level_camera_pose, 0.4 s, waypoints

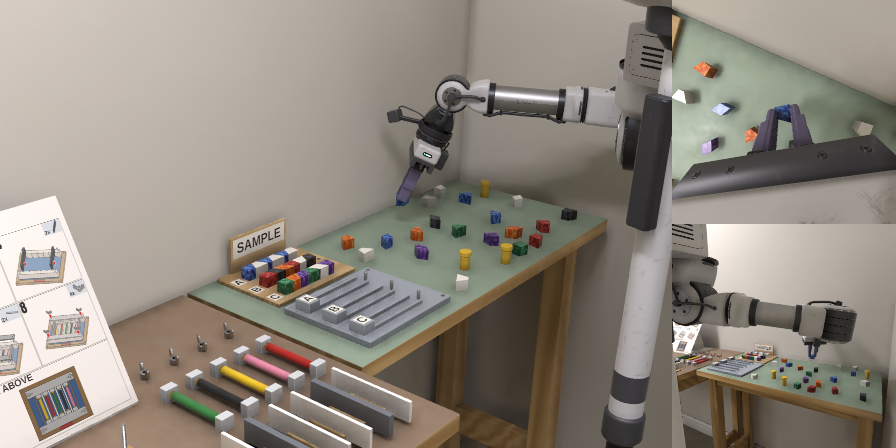R 144 631 1801, -39 92 3, 7 -1 100, 19. Base. Camera 701, 0 36 93, 100 -1 0
R536658700461592503507499600019 B500500500

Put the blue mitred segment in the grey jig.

R522657665468594488473503596013
